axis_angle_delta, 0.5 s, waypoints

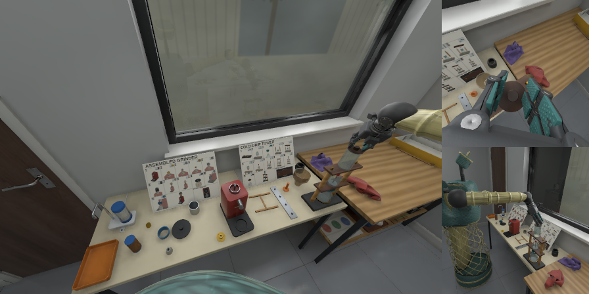R 861 -434 439, 53 -14 -84, -26 -97 -1, 40. Base. Camera 134 24 844, 76 23 -60, 29 -96 0

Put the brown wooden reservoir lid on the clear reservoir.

position: -1.1 0.3 2.7; rotation: -0.96 -0.27 0.00 0.4; gripper: 8.0
base: 0.0 0.0 0.0
